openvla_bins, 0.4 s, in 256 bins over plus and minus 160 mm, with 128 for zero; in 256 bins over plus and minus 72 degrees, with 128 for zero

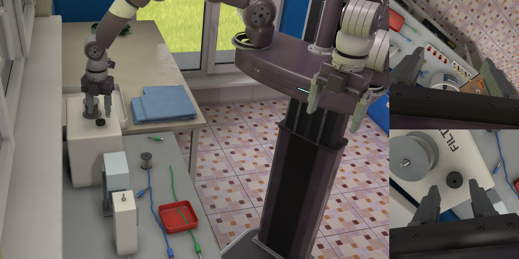R -318 -66 1407, -7 83 55, 99 14 -9, 49. L 307 -29 931, -6 83 55, 73 41 -54, 94. Base. Camera 1019, 6 -83 -55

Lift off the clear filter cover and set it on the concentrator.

109 90 142 123 186 167 190 128 128 128 128 128 128 255 128 128 128
